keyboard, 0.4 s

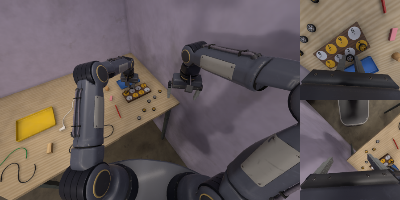R 149 465 373, 0 100 0, -99 0 11, 110. L -134 676 630, 0 99 11, -99 -1 10, 25. Camera 739, 0 80 60, 100 0 0

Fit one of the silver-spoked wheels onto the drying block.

L> f9 s1 i3 x6
